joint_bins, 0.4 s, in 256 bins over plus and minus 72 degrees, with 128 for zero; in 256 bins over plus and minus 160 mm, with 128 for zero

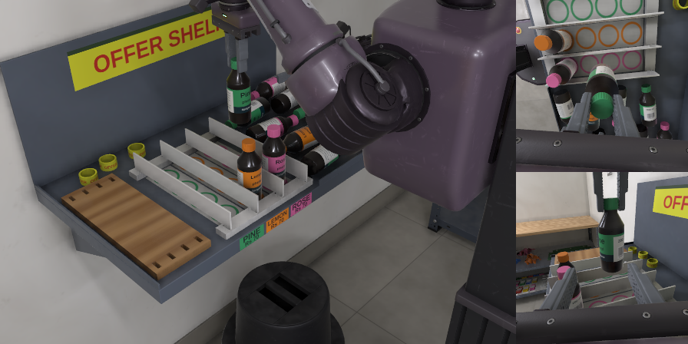R joints 89 74 -122 115 13 33 -113, 469 -100 185, 27 96 -11, 96 -27 3, 65. L joints 133 3 -125 81 -65 47 64, 521 11 255, 0 0 -100, 98 -19 0, 26. Torso joints 769. Base. Camera -314 784 743, 59 -58 -56, -71 -70 -2

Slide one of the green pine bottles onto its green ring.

164 111 129 121 70 109 125 133 124 135 113 114 125 132 100 40 128 128 128 128
